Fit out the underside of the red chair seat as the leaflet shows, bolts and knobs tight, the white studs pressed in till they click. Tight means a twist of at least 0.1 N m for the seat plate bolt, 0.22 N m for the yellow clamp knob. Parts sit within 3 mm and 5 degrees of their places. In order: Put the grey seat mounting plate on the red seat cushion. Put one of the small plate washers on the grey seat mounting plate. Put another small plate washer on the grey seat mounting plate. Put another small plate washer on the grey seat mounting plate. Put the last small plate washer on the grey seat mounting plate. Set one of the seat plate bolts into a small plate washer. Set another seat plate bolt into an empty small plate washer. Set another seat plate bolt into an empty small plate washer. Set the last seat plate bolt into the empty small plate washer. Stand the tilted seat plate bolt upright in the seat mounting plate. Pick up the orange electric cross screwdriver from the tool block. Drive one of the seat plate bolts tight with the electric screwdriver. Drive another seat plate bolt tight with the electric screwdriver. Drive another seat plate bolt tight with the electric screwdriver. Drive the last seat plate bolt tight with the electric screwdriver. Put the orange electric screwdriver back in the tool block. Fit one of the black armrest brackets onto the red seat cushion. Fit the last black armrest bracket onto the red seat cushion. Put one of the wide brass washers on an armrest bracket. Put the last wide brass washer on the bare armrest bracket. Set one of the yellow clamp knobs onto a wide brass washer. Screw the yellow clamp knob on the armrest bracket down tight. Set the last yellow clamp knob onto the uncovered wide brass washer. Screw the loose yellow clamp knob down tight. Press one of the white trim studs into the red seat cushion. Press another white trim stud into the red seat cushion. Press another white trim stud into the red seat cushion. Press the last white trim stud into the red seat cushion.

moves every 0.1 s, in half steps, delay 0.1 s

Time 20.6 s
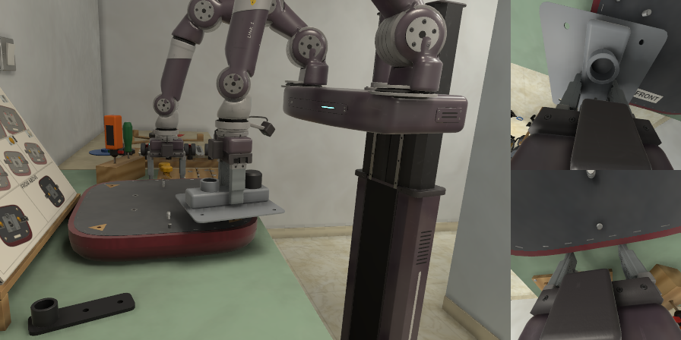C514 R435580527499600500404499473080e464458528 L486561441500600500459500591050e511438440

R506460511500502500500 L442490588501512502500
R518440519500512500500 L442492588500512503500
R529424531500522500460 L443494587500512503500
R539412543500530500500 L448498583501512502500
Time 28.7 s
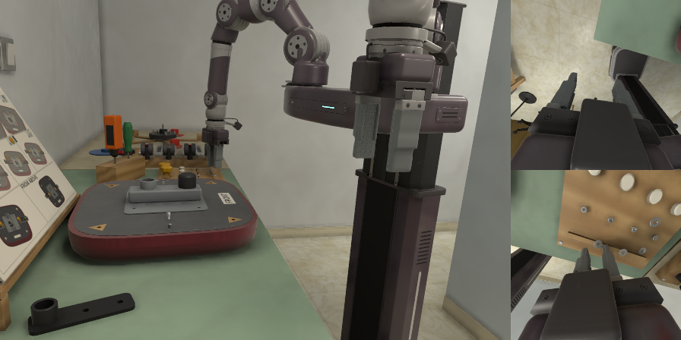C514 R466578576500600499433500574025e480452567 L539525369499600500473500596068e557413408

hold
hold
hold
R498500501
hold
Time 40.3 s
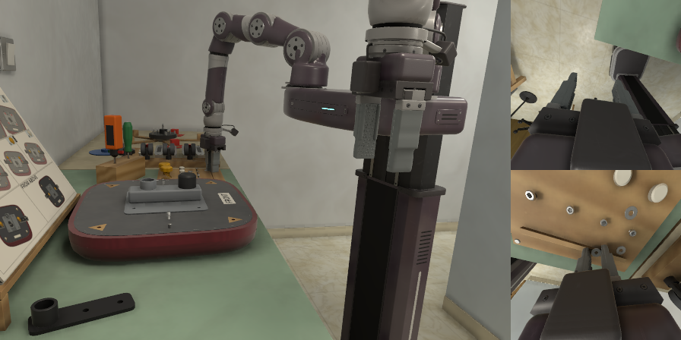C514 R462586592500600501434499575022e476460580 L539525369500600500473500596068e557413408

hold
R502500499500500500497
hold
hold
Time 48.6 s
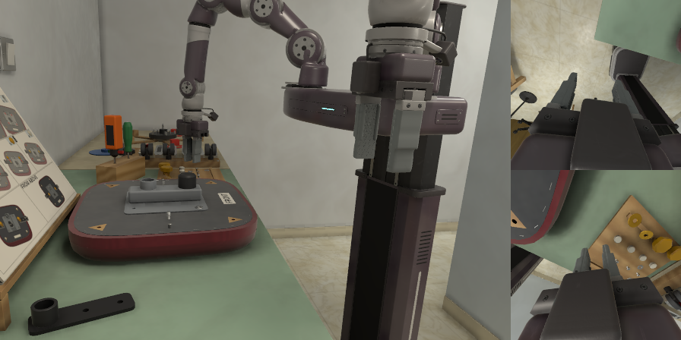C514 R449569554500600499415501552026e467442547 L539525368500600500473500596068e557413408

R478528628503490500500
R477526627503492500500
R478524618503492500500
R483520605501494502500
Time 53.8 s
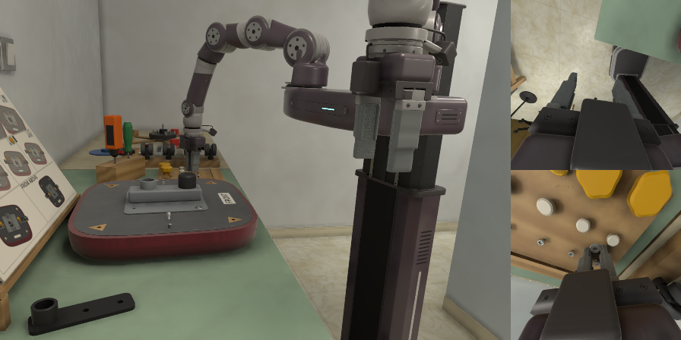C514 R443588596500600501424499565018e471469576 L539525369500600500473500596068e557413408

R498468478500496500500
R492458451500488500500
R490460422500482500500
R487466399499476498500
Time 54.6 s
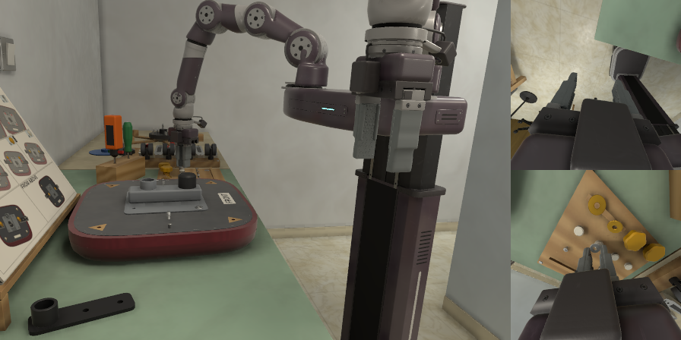C514 R438577568500600501411499546018e465455557 L539525368500600500473500596068e557413408

R484480378497470500500
R484480378497470500500
R482480379497470500500
R482480379500468500500
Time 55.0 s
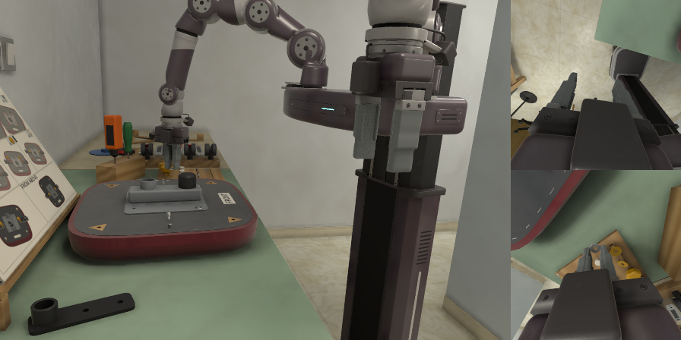C514 R435573542499600501403499525018e462450539 L539525368500600500473500596068e557413408

R482482379500468500500
R482484379497470500500
R482486379497472500500
R482488379497472500500
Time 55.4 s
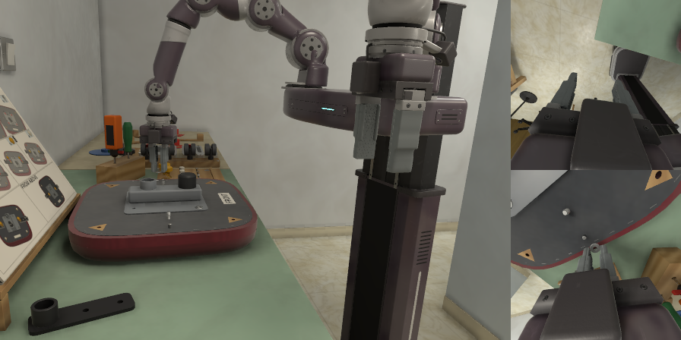C514 R430569516500600501400500502018e462449520 L539525368500600500473500596068e557413408

R482488379498472501500
R484490391498474501500
R486492404498476501500
R490502432497482500500
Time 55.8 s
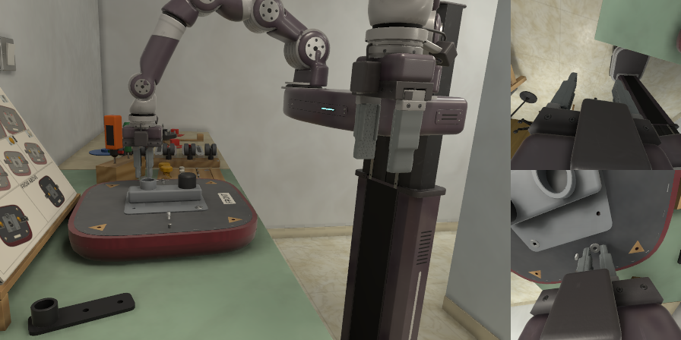C514 R427567491499600501402500482018e465451504 L539525368500600500473500596068e557413408

R494508459497490500500
R498512484
R500510497498498501500
hold
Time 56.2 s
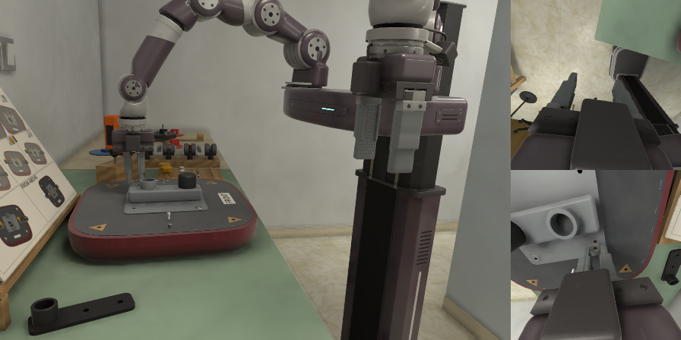C514 R425569480500600500404500474018e465456499 L539525368500600500473500596068e557413408

R501500502
hold
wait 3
R501500504
hold
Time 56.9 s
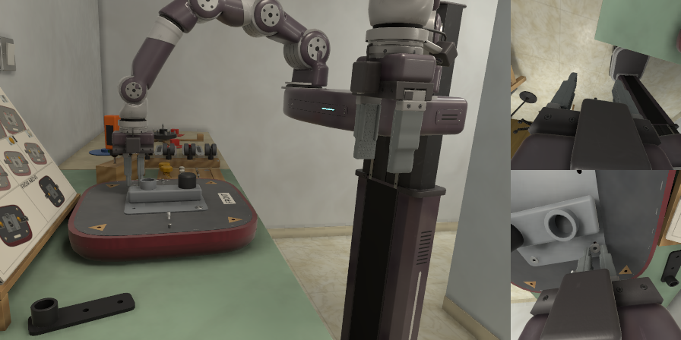C514 R425570480499600500404499473018e465456499 L539525368500600500473500596068e557413408

hold
hold
R501510502
R501520502
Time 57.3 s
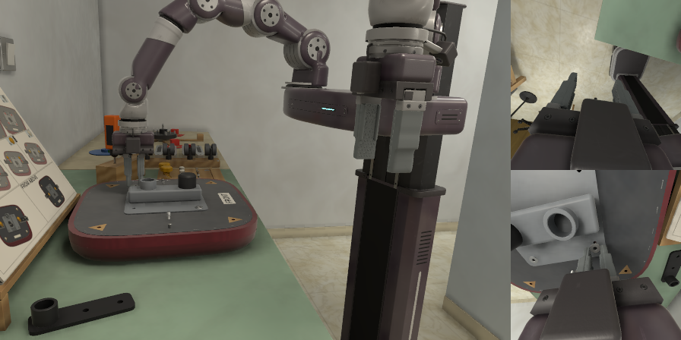C514 R425571481499600500404499473018e465457499 L539525368500600500473500596068e557413408

R501520502
R500514503
R502510503
R502508503
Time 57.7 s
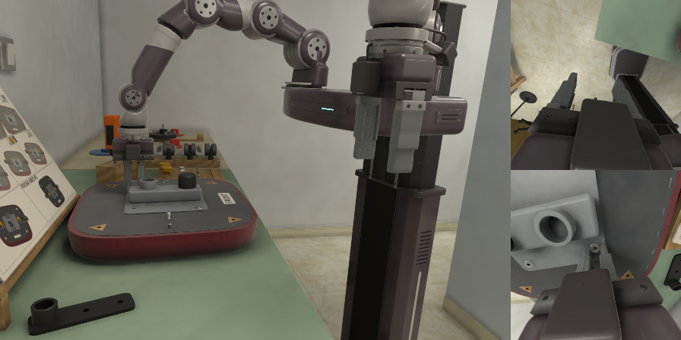C514 R425575481499600500404499473018e464460498 L539525368500600500473500596068e557413408

hold
R500500500
hold
hold
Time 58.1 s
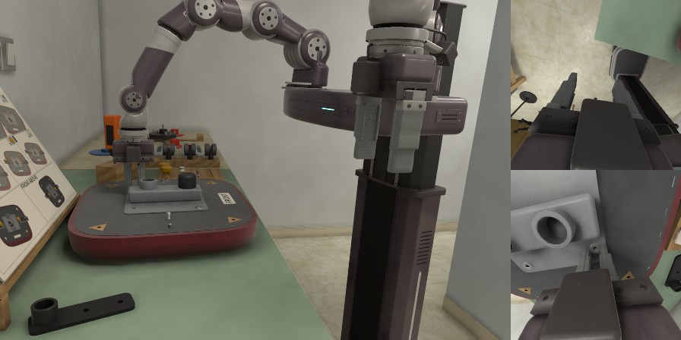C514 R425575481499600500404499473018e464461498 L539525368500600500473500596068e557413408

R501500502500500500510
R501500502500500500505
R504496505
R505484514500504500500
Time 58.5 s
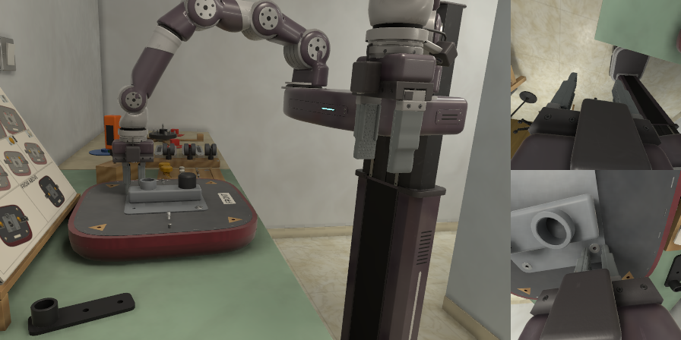C514 R425575481499600500404499473023e464461498 L539525368500600500473500596068e557413408

R506472528500512500500
R517468561500524500500
R524470593500534500500
R528478615500540500500
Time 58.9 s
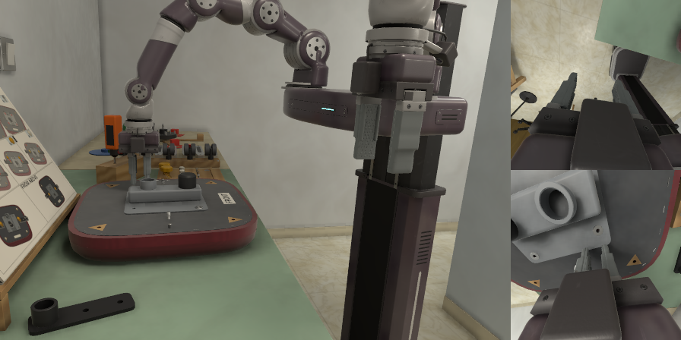C514 R428569493499600500401499489023e464452506 L539525368500600500473500596068e557413408

R530488624500544497500
R530498621500546497500
R528508615502546499503
R530512616502548499500
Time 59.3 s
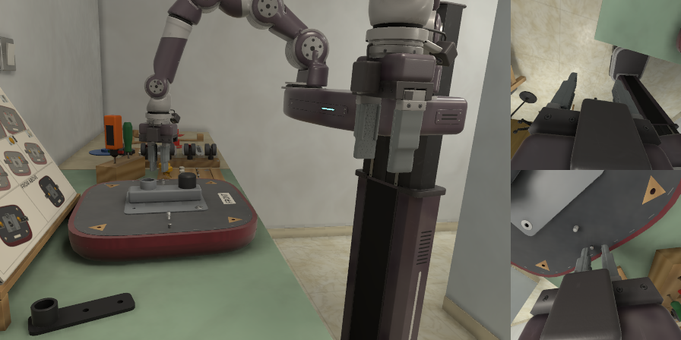C514 R433568515500600499402500518024e464447518 L539525368500600500473500596068e557413408

R531512625502550499500
R532512627503550500500
R532512629503550500500
R534514628502548499500
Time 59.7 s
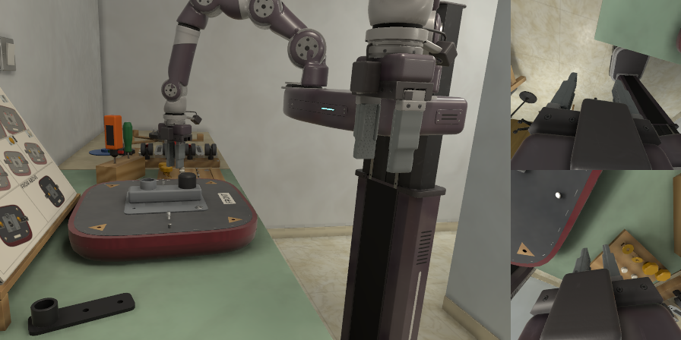C514 R440571541499600500415500552026e464447536 L539525368500600500473500596068e557413408

R532514629500550500500
R532512627501550502500
R534512628503548500500
R532512629502548499500
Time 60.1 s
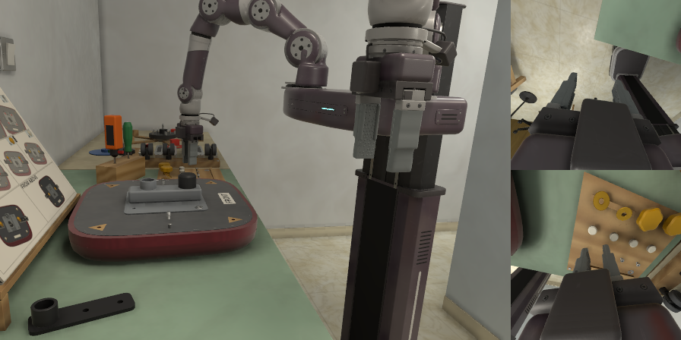C514 R447574572499600499443500582026e470450562 L539525369500600500473500596068e557413408

R531512628502548499500
R531512618502546499500
R527512603503540500500
R519514574503528500500
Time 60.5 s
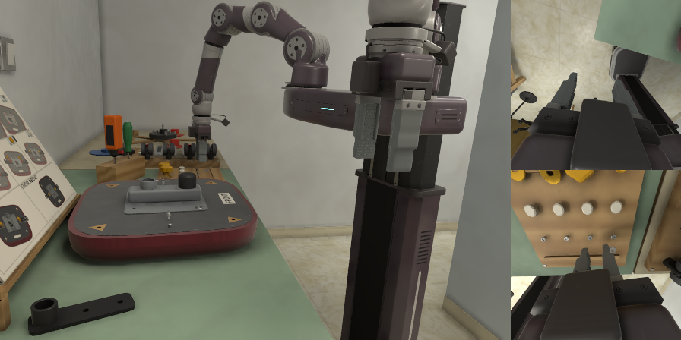C514 R453577597499600499472501596026e477456578 L539525369500600500473500596068e557413408

R512516541502516499500
R505514519502508499500
R502510506
R503504500503500500500
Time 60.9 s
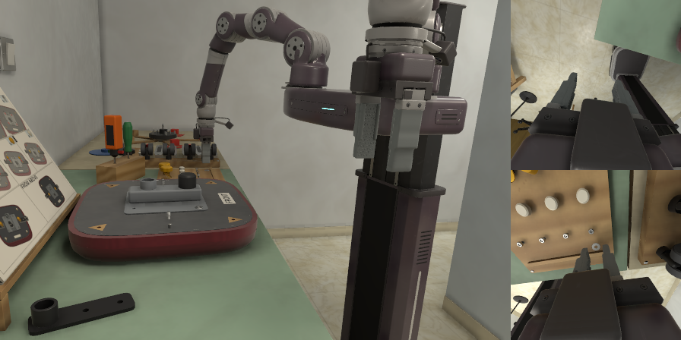C514 R455580602500600499480501598026e479460581 L539525369500600500473500596068e557413408

hold
R502498499
hold
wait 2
R502498499
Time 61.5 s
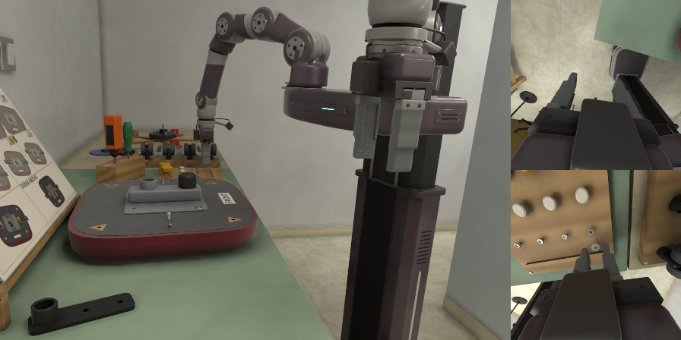C514 R455581602500600500480500598026e479460581 L539525369500600500473500596068e557413408

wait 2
R500514497
R500528497
R500532497
R502526499
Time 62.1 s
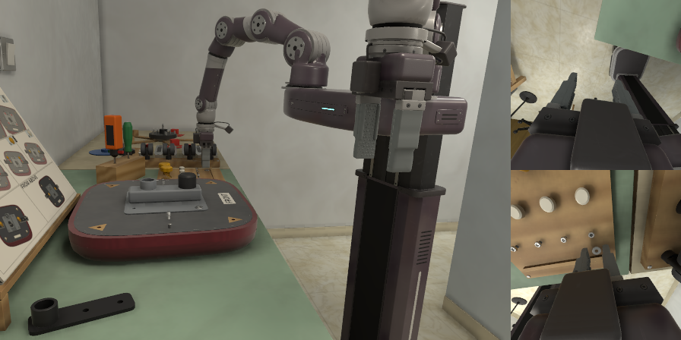C514 R455586602500600500480500598026e478465581 L539525369500600500473500596068e557413408

R502514499
R502504499
hold
hold
hold
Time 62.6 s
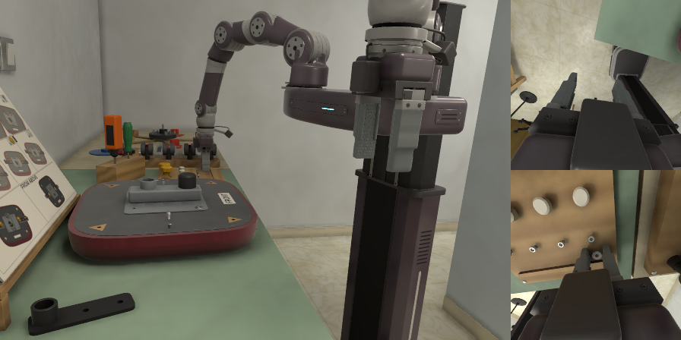C514 R455588602500600500480500598026e477467581 L539525369500600500473500596068e557413408

hold
R503500500
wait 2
R503502500
R502502499500500500497
R502500499
R503500500500500500497
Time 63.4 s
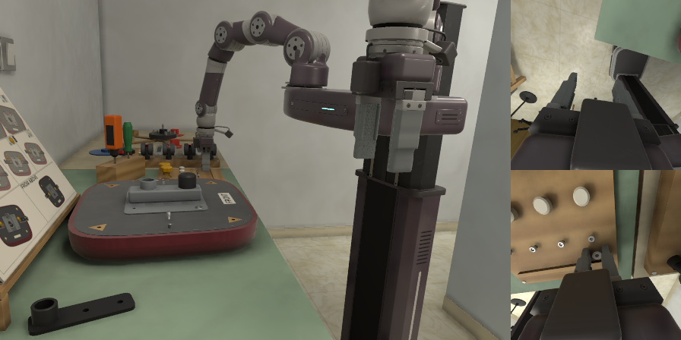C514 R455588602499600500480499598023e477467581 L539525369500600500473500596068e557413408

hold
R502500499500500500497
hold
hold
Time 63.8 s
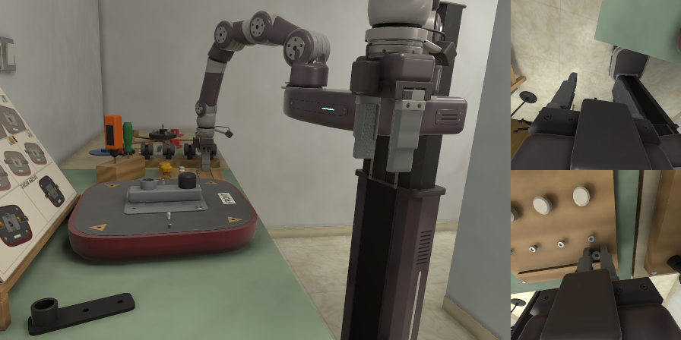C514 R455588602499600500479499598018e477467581 L539525369500600500473500596068e557413408

hold
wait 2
R500484490500498500500
R499468476500492500500
R495460448500484500500
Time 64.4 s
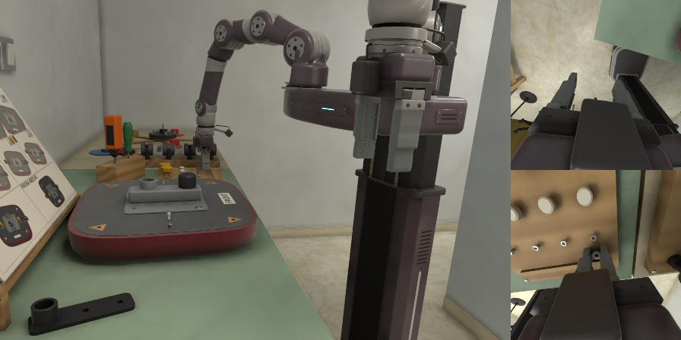C514 R454586600499600501478499598018e477465581 L539525369500600500473500596068e557413408

R491464421499476498500
R487470399499468498500
R486474384500464500500
R484474375500462500500
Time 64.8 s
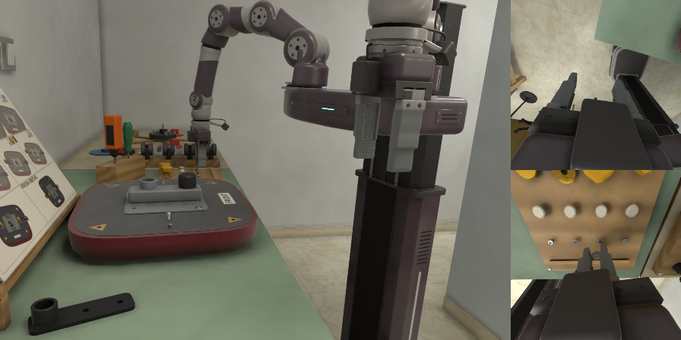C514 R452579582500600501460499591018e473456571 L539525369500600500473500596068e557413408

R486474377497462500500
R484474375497460500500
R486476377497462500500
R484476375498462501500
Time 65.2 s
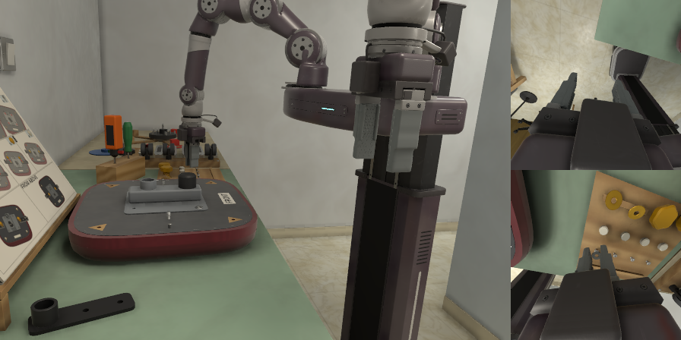C514 R447573553500600501433499574018e467448547 L539525368500600500473500596068e557413408

R486474377498462501500
R486474377499460498500
R486476377499460498500
R484474375497460500500
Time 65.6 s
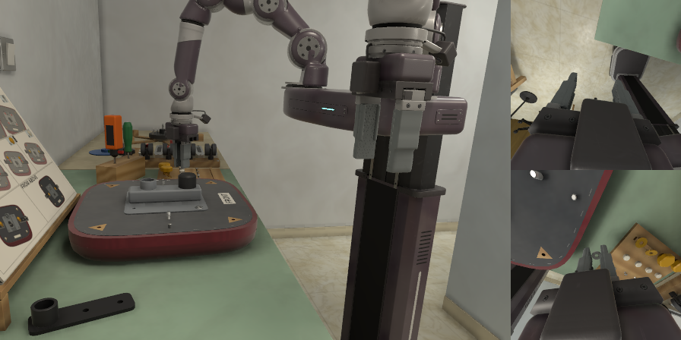C514 R444568530500600501417499555018e466444532 L539525368500600500473500596068e557413408

R484474375497462500500
R484474375497462500500
R484474375497462500500
R483474377497460500500
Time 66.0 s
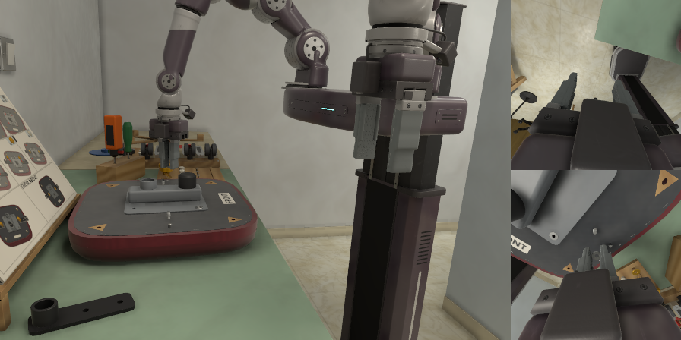C514 R441563503500600501404500530018e469442513 L539525368500600500473500596068e557413408

R484476378497460500500
R484478381498462501500
R484480381498464501500
R485484383497464500500
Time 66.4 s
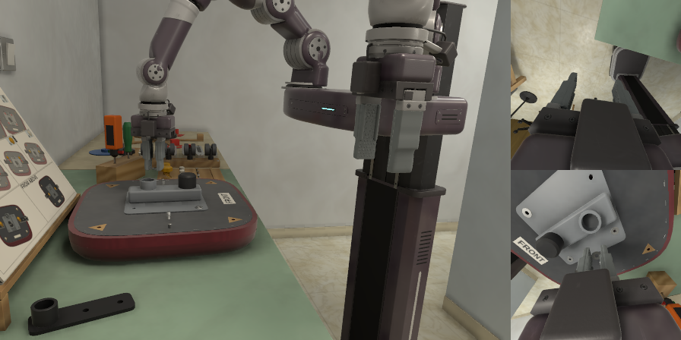C514 R437558474499600501400499498018e473444494 L539525368500600500473500596068e557413408

R486492387497464500500
R486522404497468500500
R489550427498476501500
R494554459498486501500
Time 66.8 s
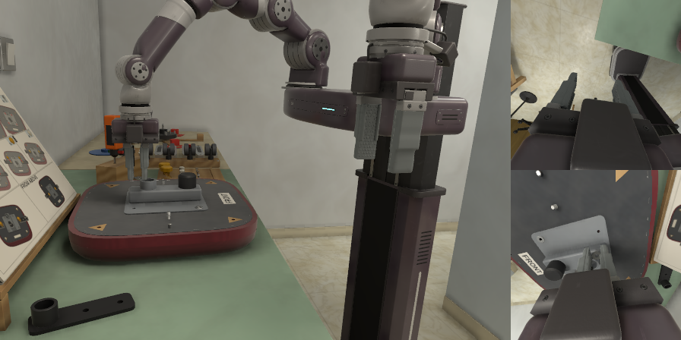C514 R434561455500600500403500477018e474451486 L539525368500600500473500596068e557413408

R497544482
R499528496
R503514500
R501506502
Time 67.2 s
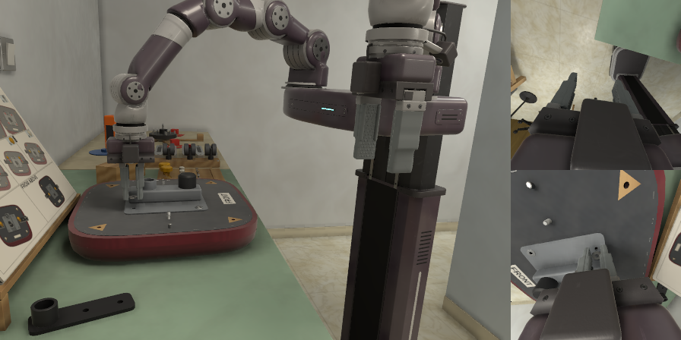C514 R434569451500600500404500473018e473462482 L539525368500600500473500596068e557413408

R501502502
hold
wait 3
R501498504
R501498507
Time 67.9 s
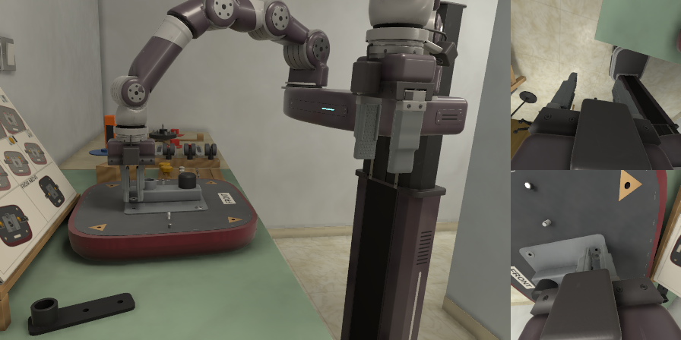C514 R434570450500600500404499473018e473462482 L539525368500600500473500596068e557413408

hold
hold
R501498502
R501500502
R501510502
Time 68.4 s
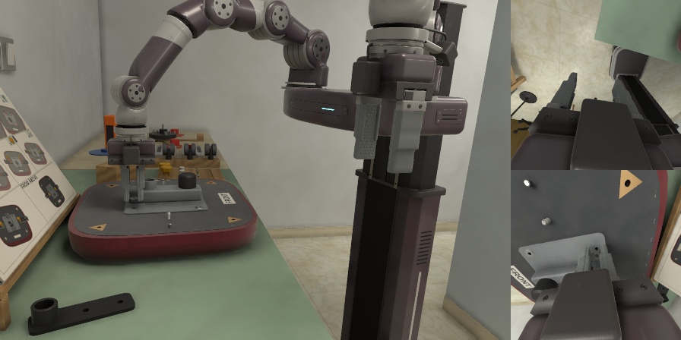C514 R434570451500600500404499473018e473462482 L539525368500600500473500596068e557413408

R501518502
R501520502
R500516500
R501512502
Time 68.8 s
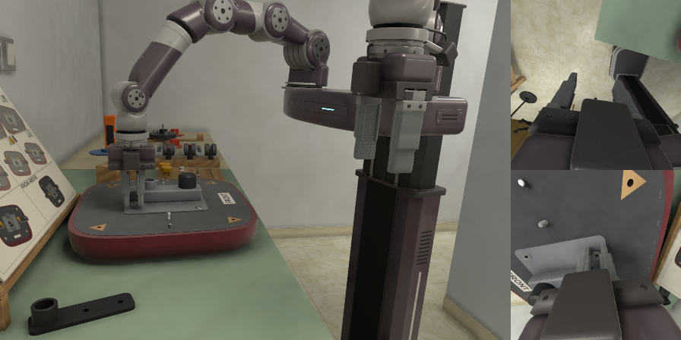C514 R434573451500600500404500473018e473465482 L539525368500600500473500596068e557413408

R501506502
hold
R501500502
hold
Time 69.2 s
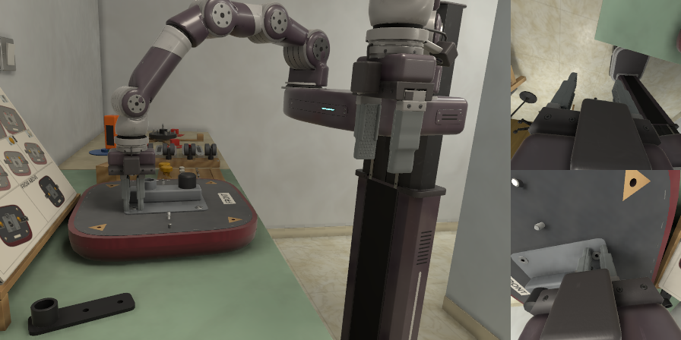C514 R434575451499600500404499473018e473467481 L539525368500600500473500596068e557413408

hold
R500498503500500500505
hold
hold
hold
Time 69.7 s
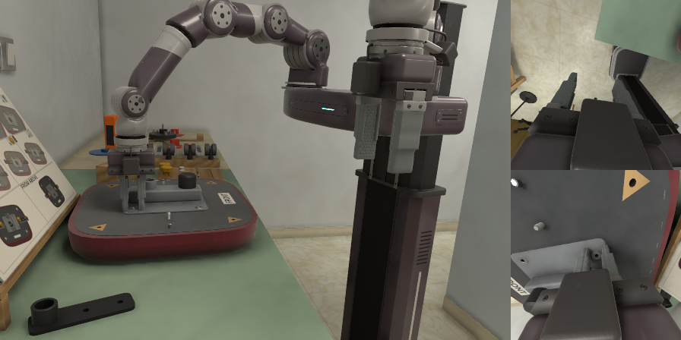C514 R434575451500600500404500473023e473467481 L539525368500600500473500596068e557413408

R502488503
R504466505
R504440515
R506416531
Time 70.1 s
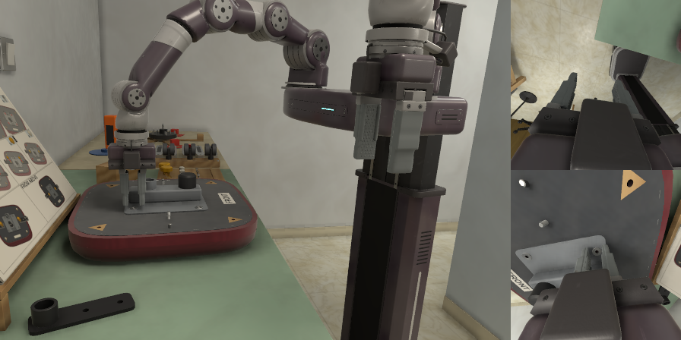C514 R434568452499600500404499473023e473461482 L539525368500600500473500596068e557413408

R510418558
R517446591
R523480614500502497500
R524506626
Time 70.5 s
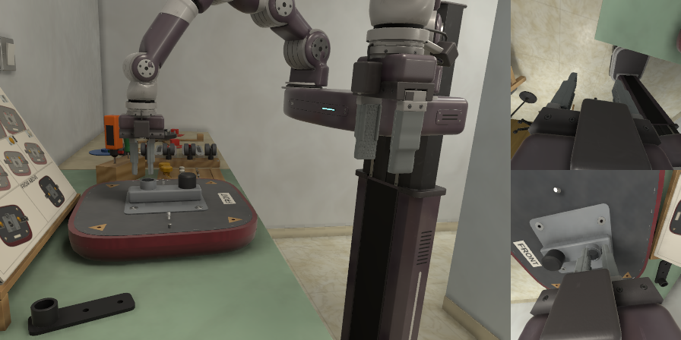C514 R437557469499600499403499474023e475444493 L539525368500600500473500596068e557413408

R524520628502502499500
R524526628502504499500
R525526627
R527526629
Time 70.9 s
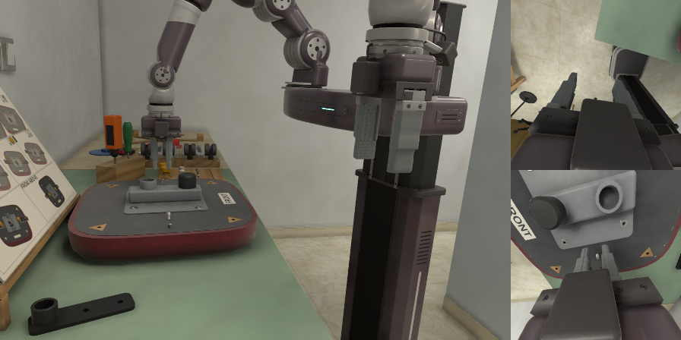C514 R441561492500600499403500476023e472441503 L539525368500600500473500596068e557413408

R525526630501502502500
R525528630e475508582 Le501500502
R525528627502502499500
R525528627502502499500
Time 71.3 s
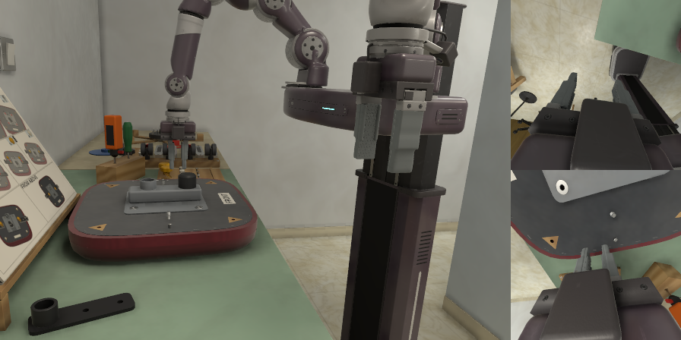C514 R446567522500600499403500477023e467442525 L539525368500600500473500596068e557413408

R527528629
R528526628503502500500
R524526623503504500500
R521524612
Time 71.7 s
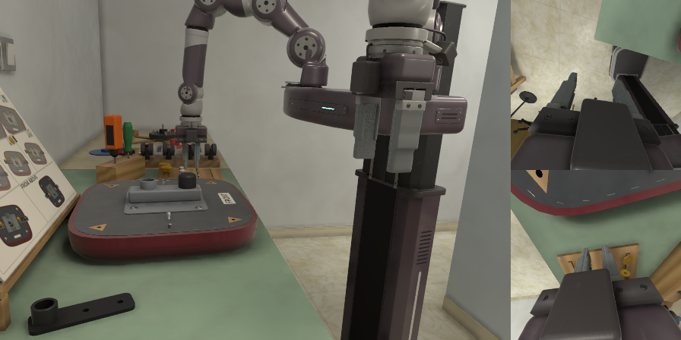C514 R451573549500600500402500479023e467447546 L539525368500600500473500596068e557413408

R519522589
R513522559
R507518532
R503514513
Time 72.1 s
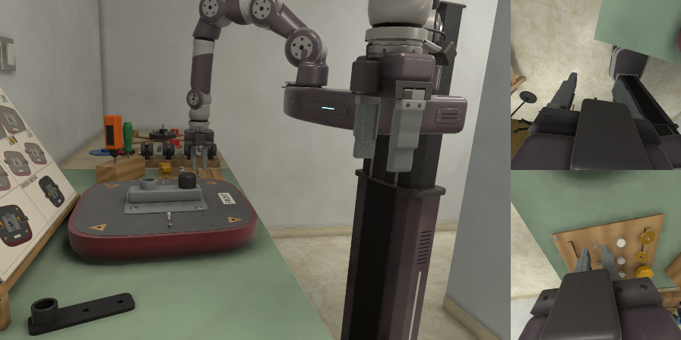C514 R454578563500600500402500479023e468452557 L539525369500600500473500596068e557413408

R502508503
hold
hold
hold
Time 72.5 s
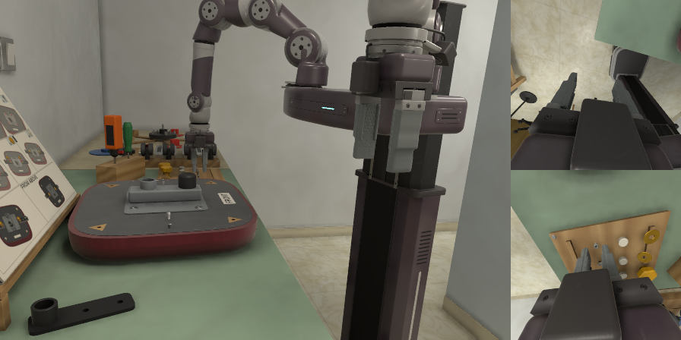C514 R454579563500600500402500479023e468453557 L539525368500600500473500596068e557413408

hold
hold
R502500499
hold
hold
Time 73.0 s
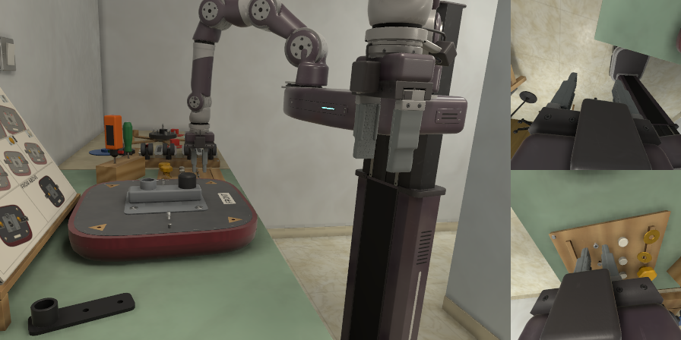C514 R454580563500600501402500479023e468453557 L539525368500600500473500596068e557413408

R503498500
hold
R503500500
R502512499
R502526499
R502530499
R503526500
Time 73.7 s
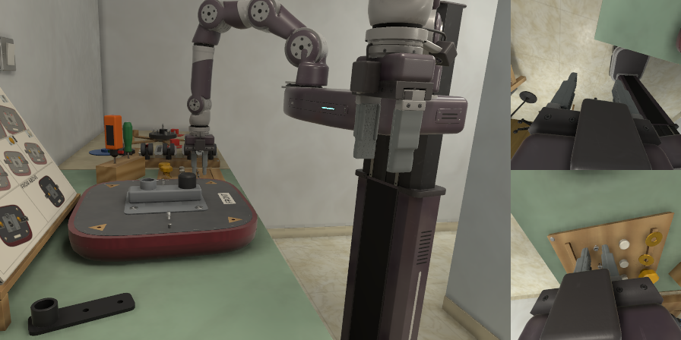C514 R454584563500600500402500479023e467458557 L539525368500600500473500596068e557413408

R503514500
hold
hold
R503498500498500501497
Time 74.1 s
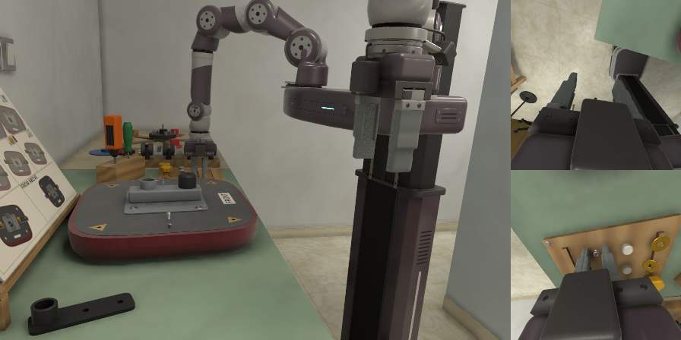C514 R454586563500600500402500479023e466460558 L539525369500600500473500596068e557413408

hold
R501498502500500500497
R500498500
R502498499500500500497
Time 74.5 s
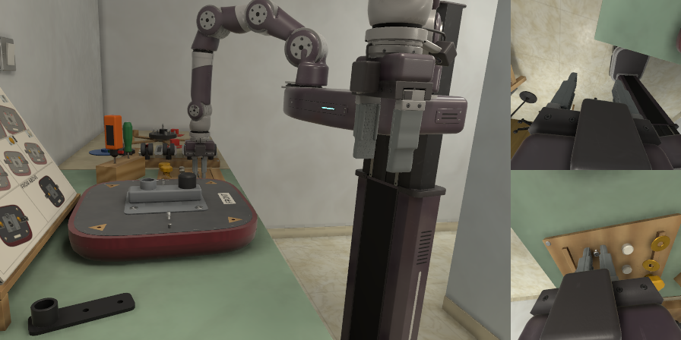C514 R454586563500600500402500479017e466459558 L539525368500600500473500596068e557413408

hold
R503498500500502500497
hold
R501498502500500500497
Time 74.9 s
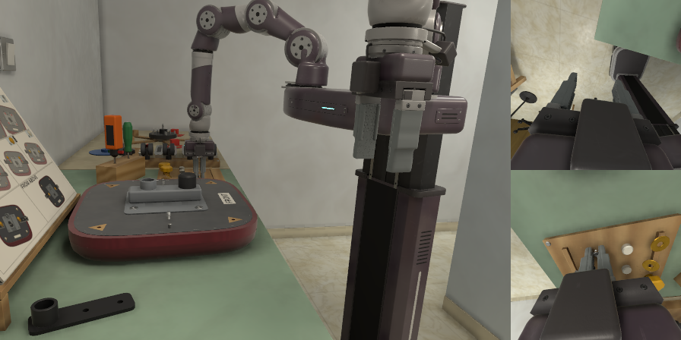C514 R454586563500600500402500480011e466459558 L539525368500600500473500596068e557413408

hold
hold
hold
R503480498
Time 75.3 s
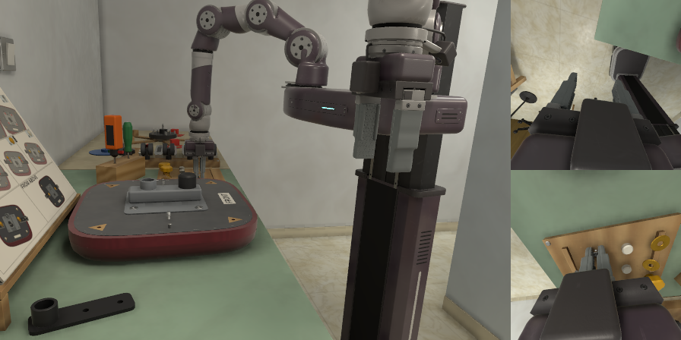C514 R454586563500600500402500480010e466459558 L539525368500600500473500596068e557413408

R503462490
R503454462
R507456431500498500500
R509456407500496500500
